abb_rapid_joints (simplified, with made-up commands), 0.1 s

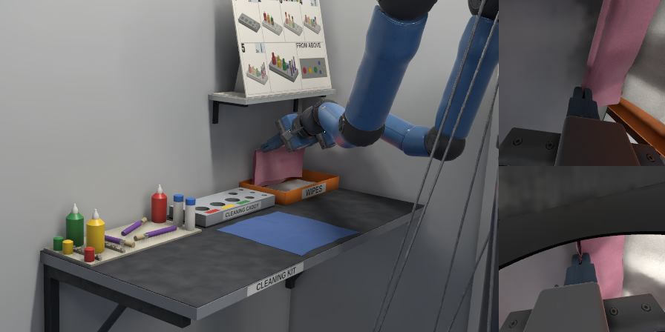R joints 17 10 92 21 -48 65, 667 -329 129, 84 3 -54, -54 -2 -84, 2. L joints -43 32 62 -47 -56 -31, 661 -150 142, 84 3 -54, -54 -2 -84, 2. Torso joints 687. Base. Camera -567 1476 517, 61 -77 -21, -78 -63 5
T_ROB_R: MoveAbsJ [16.7,9.6,92.4,21.4,-47.8,65.0], v10, fine, tool0;
T_ROB_R: g_MoveTo 2.5;
T_ROB_L: MoveAbsJ [-43.5,31.6,61.7,-46.7,-55.9,-30.6], v10, fine, tool0;
T_ROB_L: g_MoveTo 2.2;
Set_torso [686.6];
Set_base [0.0,0.0,0.0];

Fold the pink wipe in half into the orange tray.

T_ROB_R: MoveAbsJ [16.1,11.8,88.6,21.2,-46.1,65.0], v200, fine, tool0;
T_ROB_R: g_MoveTo 3.0;
T_ROB_L: MoveAbsJ [-42.4,33.8,56.7,-47.9,-53.0,-28.6], v200, fine, tool0;
T_ROB_L: g_MoveTo 0.0;
